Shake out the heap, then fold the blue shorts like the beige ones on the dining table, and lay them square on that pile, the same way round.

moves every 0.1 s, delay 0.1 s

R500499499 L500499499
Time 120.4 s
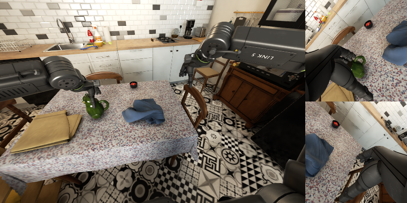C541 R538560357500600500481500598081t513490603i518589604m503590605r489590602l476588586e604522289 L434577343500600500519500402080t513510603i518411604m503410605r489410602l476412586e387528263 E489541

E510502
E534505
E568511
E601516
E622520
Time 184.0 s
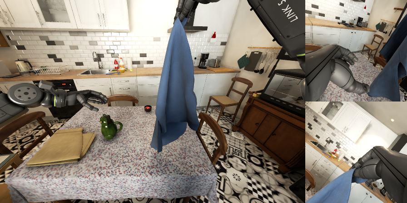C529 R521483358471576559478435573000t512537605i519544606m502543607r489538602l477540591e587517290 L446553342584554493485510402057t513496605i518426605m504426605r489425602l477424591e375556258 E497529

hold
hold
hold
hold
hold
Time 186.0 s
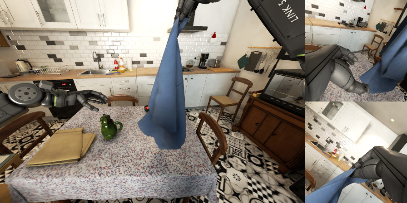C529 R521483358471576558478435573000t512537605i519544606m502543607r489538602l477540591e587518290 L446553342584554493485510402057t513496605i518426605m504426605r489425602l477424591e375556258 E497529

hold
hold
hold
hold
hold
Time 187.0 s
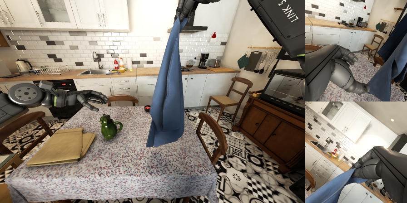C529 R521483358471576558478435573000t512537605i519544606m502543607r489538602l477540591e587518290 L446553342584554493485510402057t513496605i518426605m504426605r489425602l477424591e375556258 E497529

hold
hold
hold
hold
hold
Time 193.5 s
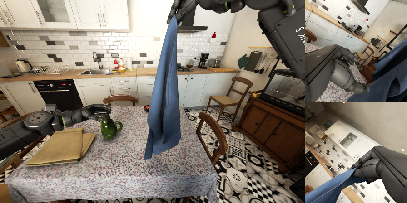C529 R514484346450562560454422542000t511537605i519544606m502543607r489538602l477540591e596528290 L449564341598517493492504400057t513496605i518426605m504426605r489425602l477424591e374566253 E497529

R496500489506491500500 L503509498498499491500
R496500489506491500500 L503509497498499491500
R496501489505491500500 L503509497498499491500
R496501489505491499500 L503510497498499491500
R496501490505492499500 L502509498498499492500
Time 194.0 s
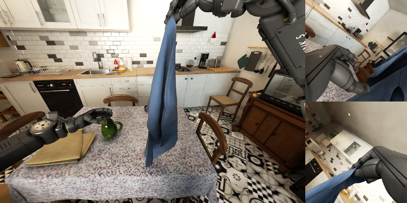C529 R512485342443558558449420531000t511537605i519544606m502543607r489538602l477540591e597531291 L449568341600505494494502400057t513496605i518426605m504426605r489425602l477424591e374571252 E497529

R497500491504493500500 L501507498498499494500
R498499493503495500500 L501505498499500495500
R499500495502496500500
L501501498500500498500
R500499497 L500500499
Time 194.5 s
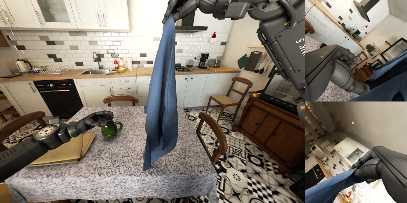C529 R510485339439556556446419522000t511537605i519544606m502543607r489538602l477540591e597534292 L450571340600496495495500400057t513496605i518426605m504426605r489425602l477424591e375577251 E497529

hold
hold
hold
hold
hold
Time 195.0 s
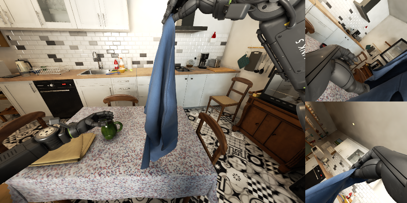C529 R510485339438556556445419521000t511537605i519544606m502543607r489538602l477540591e597534292 L450571340600495495495500400057t513496605i518426605m504426605r489425602l477424591e375578251 E497529

hold
hold
hold
hold
hold
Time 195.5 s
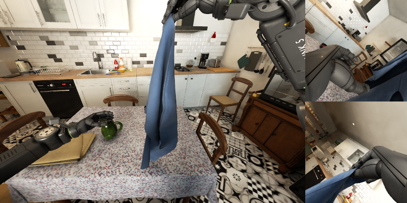C529 R510485339438556556445419521000t511537605i519544606m502543607r489538602l477540591e597534292 L450571340600495495495500400057t513496605i518426605m504426605r489425602l477424591e375578251 E497529

hold
hold
hold
hold
hold
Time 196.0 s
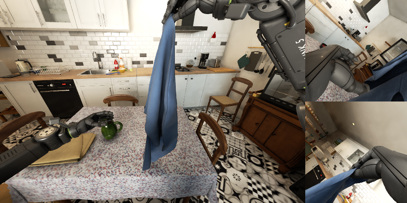C529 R510485339438556556445419521000t511537605i519544606m502543607r489538602l477540591e597534292 L450571340600495495495500400057t513496605i518426605m504426605r489425602l477424591e375578251 E497529

hold
hold
hold
hold
hold
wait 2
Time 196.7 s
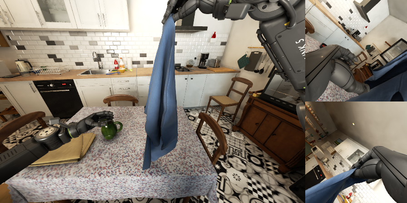C529 R510485339438556556445419521000t511537605i519544606m502543607r489538602l477540591e597534292 L450571340600495495495500400057t513496605i518426605m504426605r489425602l477424591e375578251 E497529

hold
hold
hold
hold
hold
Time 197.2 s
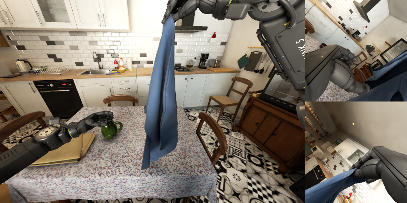C529 R510485339438556556445419521000t511537605i519544606m502543607r489538602l477540591e597534292 L450571340600495495495500400057t513496605i518426605m504426605r489425602l477424591e375578251 E497529

hold
hold
hold
hold
hold
hold
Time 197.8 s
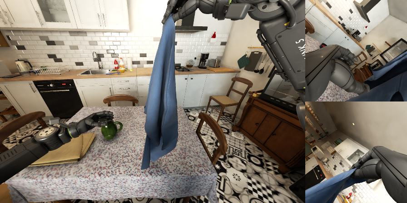C529 R510485339438556556445419521000t511537605i519544606m502543607r489538602l477540591e597534292 L450571340600495495495500400057t513496605i518426605m504426605r489425602l477424591e375578251 E497529

hold
hold
hold
hold
hold
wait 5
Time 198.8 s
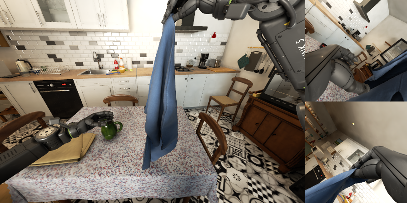C529 R510485339438556556445419521000t511537605i519544606m502543607r489538602l477540591e597534292 L450571340600495495495500400057t513496605i518426605m504426605r489425602l477424591e375578251 E497529

hold
hold
hold
hold
hold
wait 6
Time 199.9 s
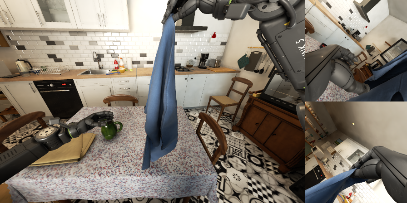C529 R510485339438556556445419521000t511537605i519544606m502543607r489538602l477540591e597534292 L450571340600495495495500400057t513496605i518426605m504426605r489425602l477424591e375578251 E497529

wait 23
L505498502500501500500i500501500m500501500r500502500l500501500
L510497507500502499500t500494500i500505500m500505500r500506500l500506500e506508513
L518495513500503499500t500491500i500505500l500506500e511513522
L524494517500504499500t500496500i500505500m500505500r500505500l500506500e516518529
L530493520500505498500t500496500i500505500m500505500r500505500l500504500e521520534
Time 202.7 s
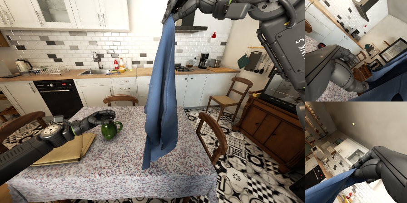C529 R510485339438556556445419521000t511537605i519544606m502543607r489538602l477540591e597534292 L453570343600494493493500400047t513490605i517430605m504430605r489431602l477430591e377579254 E497529

L534493521500505498500i500502500m500501500e525521537
L537493519499505498500t501484497i500508499m500504499l500501500e528521537
L538493517499505498500t500498500i500502500m500502500
L539493514500505498500t500489498i500507499m500506499
L540494511500506498500t499506501i500498501m500501501
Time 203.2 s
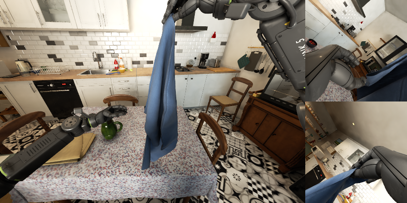C529 R510485339438556556445419521000t511537605i519544606m502543607r489538602l477540591e597534292 L466567350599492486486500401033t513481604i517437605m504435605r490435602l477433591e386587267 E497529

L540495507500505498500
L541496503500504498500
L541497500499503498500i500499500m500499500
R500499498 L541497497
L539497495500502499500
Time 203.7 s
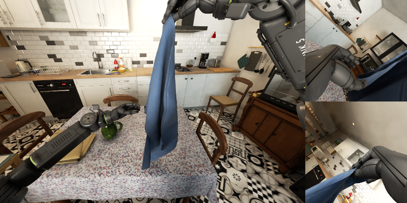C529 R510485339438556556446419521000t511537605i519544606m502543607r489538602l477540591e597534292 L481566353597489479479500402038t512486605i517435606m504435606r490435602l477433591e394590277 E497529

L536498493500502499500
L530498493
L524499493500501499500
hold
L508499496
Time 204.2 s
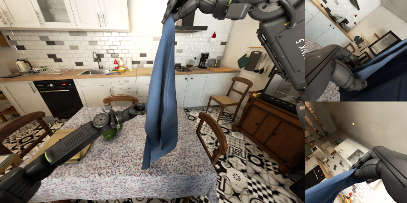C529 R510485339438556556446419521000t511537605i519544606m502543607r489538602l477540591e597534292 L494566351597487477477500403038t512486605i517435606m504435606r490435602l477433591e399590282 E497529

hold
L501499498
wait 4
L499499499
hold
hold
L499500499
hold
hold
hold
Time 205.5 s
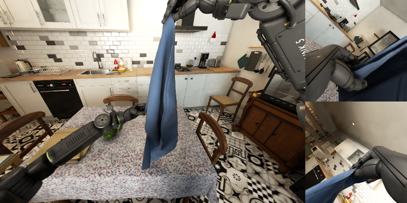C529 R510485339438556556446419521000t511537605i519544606m502543607r489538602l477540591e597534292 L495566351597487477477500403038t512486605i517435606m504435606r490435602l477433591e400590283 E497529

Lt500497500i500503500m500503500r500502500l500504500
Lt500495500i500505500m500506500r500505500l500506500
Lt500495500i500506500l500506500
Lt500495500i500506500m500506500r500505500l500506500
Lt500495500i500506500m500506500r500505500l500505500
Li500506500m500506500l500505500
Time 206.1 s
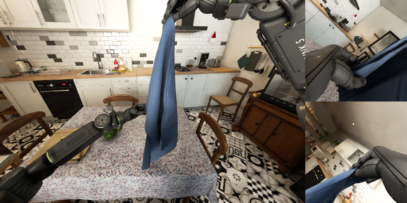C529 R510485339438556556446419521000t511537605i519544606m502543607r489538602l477540591e597534292 L495566351597487477477500403025t512480605i517442606m504442606r490440602l477441591e400590283 E497529

Lt500495500i500506500m500506500r500505500l500505500
Lt500495500i500506500m500506500r500504500l500505500
Lt500495500i500506500m500506500r500505500l500505500
Lt500495500i500506500m500506500r500505500l500504500
Lt500495500i500507500m500506500r500505500l500504500
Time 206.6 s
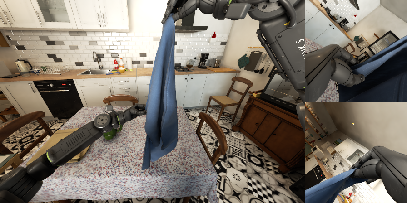C529 R510485339438556556446419521000t511537605i519544606m502543607r489538602l477540591e597534292 L495566351597487477477500403009t513474605i517451606m504451606r490448602l477448591e400590283 E497529

Lt500495499i500507499m500506499r500505500l500504500
Lt500494499i500507498m500506499r500505500l500505500
Li500506498m500506499r500505500l500505500
Lt500496500m500506500r500505500l500505500
Lt502484494i499509497m500505497r500508500l500506500
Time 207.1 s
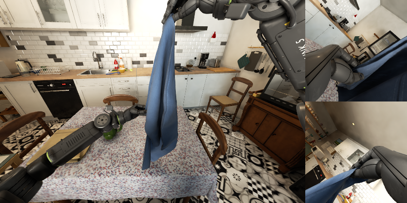C529 R510485339438556556446419521000t511537605i519544606m502543607r489538602l477540591e597534292 L495566351597487477477500403001t512471605i518457606m504458606r489455602l477455592e400590283 E497529

Lt504468485i498517492m501509494r500506500
Lt506458474i497523487m501512491
Lm500513492
hold
Lt506461475
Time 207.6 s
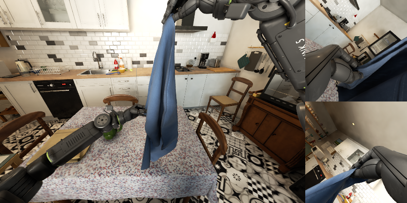C529 R510485339438556556446419521000t511537605i519544606m502543607r489538602l477540591e597534292 L495566351597487477477500403000t512468605i518458605m504457606r489462602l477460592e400590283 E497529

Lm500514492
Li497523487
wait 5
R502499498500501500500 L498496498501500502500
R505499498 L495494497503499505500
R510500499499503499500 L491489497505498508500
R514500499499503498500 L487486496507497511500e482468499
R517501499499504498500 L485482495508496514500e479460497
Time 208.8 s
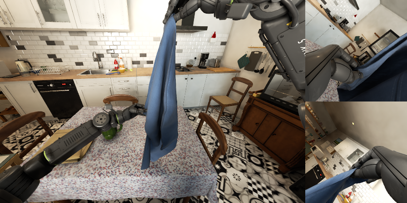C529 R511485339439556556446419522000t511537605i519544606m502543607r489538602l477540591e598534291 L494564350597491478478501402000t512468604i518458605m504457606r489462602l477460592e398587282 E497529

R519501499499505498500 L483479494509496516500e478455495
R520502498499505498500 L482477494510495517500
R520503499499506497500 L482477494511495518500
R520503499499506497500 L483476494511495518500
R520503499499506497500 L484476493511495518500
